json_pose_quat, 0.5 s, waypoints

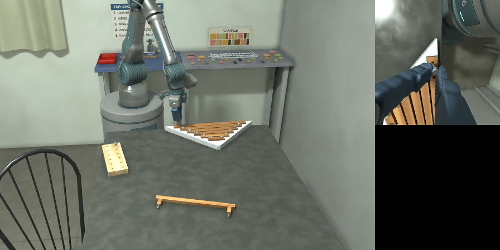R 341 106 823, -15 13 -98, -75 63 20, 11. Base. Camera 1700 -596 1584, -77 43 -46, 48 88 0
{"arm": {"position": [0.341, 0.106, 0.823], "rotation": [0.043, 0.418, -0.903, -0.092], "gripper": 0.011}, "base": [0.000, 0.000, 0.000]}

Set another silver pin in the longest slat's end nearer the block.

{"arm": {"position": [0.340, 0.107, 0.810], "rotation": [0.052, 0.417, -0.900, -0.111], "gripper": 0.000}}
